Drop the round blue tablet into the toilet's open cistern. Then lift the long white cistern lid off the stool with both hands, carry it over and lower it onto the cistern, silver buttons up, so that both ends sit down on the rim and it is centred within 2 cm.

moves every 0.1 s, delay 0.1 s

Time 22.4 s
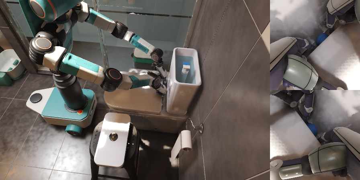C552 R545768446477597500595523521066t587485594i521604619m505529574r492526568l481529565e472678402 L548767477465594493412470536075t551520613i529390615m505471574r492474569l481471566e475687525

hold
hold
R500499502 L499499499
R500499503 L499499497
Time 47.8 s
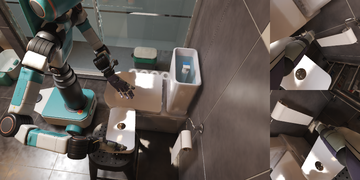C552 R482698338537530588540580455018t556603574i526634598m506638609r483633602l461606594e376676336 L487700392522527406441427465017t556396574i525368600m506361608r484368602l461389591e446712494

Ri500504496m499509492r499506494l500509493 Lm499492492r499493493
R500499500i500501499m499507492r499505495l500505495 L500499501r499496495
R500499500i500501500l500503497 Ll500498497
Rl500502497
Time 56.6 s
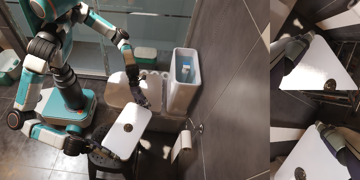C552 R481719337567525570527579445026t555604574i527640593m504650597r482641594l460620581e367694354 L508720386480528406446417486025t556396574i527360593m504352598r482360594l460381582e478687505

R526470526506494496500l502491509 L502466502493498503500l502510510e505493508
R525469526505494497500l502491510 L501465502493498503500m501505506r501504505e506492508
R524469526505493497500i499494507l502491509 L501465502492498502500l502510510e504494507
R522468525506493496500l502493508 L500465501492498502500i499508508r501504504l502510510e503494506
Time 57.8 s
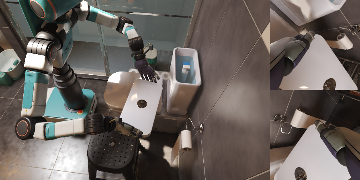C552 R504685353553525581537579451027t555604574i527640592m505650596r483641593l460621580e391681336 L520686406499528404449417477026t556396574i527360591m504350597r482358592l460379580e485673521

R517467526507493497500 L500463501492498501500i499509510
R518469527507493498500m501487513r500496506l502491509 L501466502492498501500
R519470529506494498500 L503467503492498500500
R520471530506494497500r500496505 L503468503492498500500
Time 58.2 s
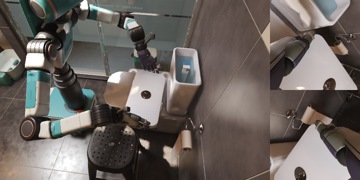C552 R510674359547525584540579454027t555604574i527640592m504650596r483642592l460620581e401674332 L524674412505528404451417473027t556396574i527359592m504350597r482358592l460379580e487667524

R521472531507494497500r500493508 L504470504492498500500r501505506l502511511e502491505
R521475531507493498500m501487513 L506473504492498500500
R520479531507494498500i498494507 L506476503493498500500
R518482529507494498500m501487514 L505479501493499500500r501505505
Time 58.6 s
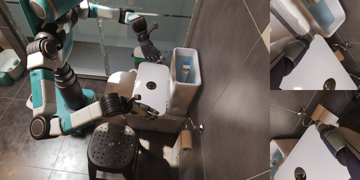C552 R519664365542525587543579456026t555604574i527640592m504650596r483642593l460620581e413670332 L529664420511528404452417471027t556396574i527359592m504350597r482358592l460379581e488662529

R515484527 L504482499492500500500r501505506l502511511
R513486526507496498500l502492509 L503484497492500500500
R510489524507496498500i499493507m501485515r500493508 L501486494i500509509
R507491521i499493507m501484515 L500488492m501506507r501504505l502512511
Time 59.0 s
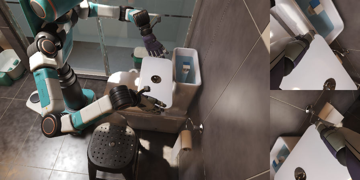C552 R525660371540525588544579458026t555604574i527640593m504650597r482642593l460620581e423670335 L533660426514528405454417469027t556396574i527359592m504350597r482358592l460379581e488659532

R504492520i499494506r500492508l502492508 L498490490
Rm501485514l502493508 Li499509510m501506506
Rm501487512 Lm501505505r500505506
Rr500496503 Lm501505506l502511511
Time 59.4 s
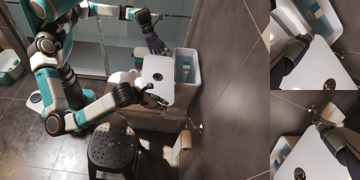C552 R527659373539525588544579458026t555604574i527639593m504649598r482640594l460619582e426670336 L535659428514528405454417469026t556396574i527360592m505350597r483358592l460380581e488659533

Rl502494507 Lm501505506r500506506
R502493517i499495506 L495491486
R504492519r500497503l502493508 L497490489i499509509r500505505l502512512
R507491522r500498502 L500489492r501506505
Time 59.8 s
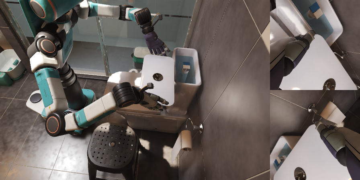C552 R527659373539525589544579458026t555604574i527640592m504650597r482640593l460621581e426670336 L536659428514528405453417469027t556396574i527360592m505350597r482359593l460380581e488659533

R509490525r501499502 L503488495m501505505r501506505
R513489527i499495506 L506488497r500505505
R516489530 L510488501r500502503
R519489534i499494506r501496505 L513488504r500501502
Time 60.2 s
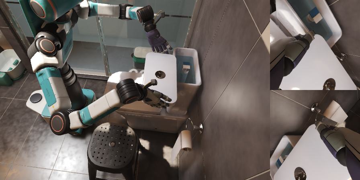C552 R531657376539525589544579458027t555604574i527641592m504650596r482642592l460621580e431669338 L539657431514528405454417469026t556396574i527360592m505351597r483361594l460380581e487658535

R521490536i499493507 L516488506m501505506r500503503
R523491538i499494506 L518489508r500504505e499498504
R525492539m502485515l502492509 L519490509
R525492539i499494507 L519491509m500505505
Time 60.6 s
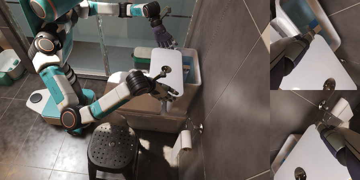C552 R540656385539525589544579458027t555604574i527640592m504650596r482642592l460621580e441669343 L548656440514527405454417469026t556396574i527360592m505350597r482360593l460380581e486656538

R525493539 L519491508
R525493539l501492508 L520491508
R525492540 L520491509m501505506
R525492540 L520492509m501504505
